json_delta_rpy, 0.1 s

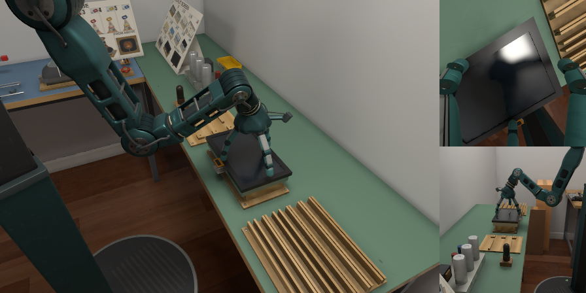R 390 -253 88, -6 -16 -98, -99 -15 8, 148, tips 0 -84 153, 73 42 152, -74 43 152. Base. Camera -116 -620 643, 54 54 -64, 70 -71 -1

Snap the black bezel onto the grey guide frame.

{"arm": {"position": {"x": -0.3, "y": -0.2, "z": 5.6}}}
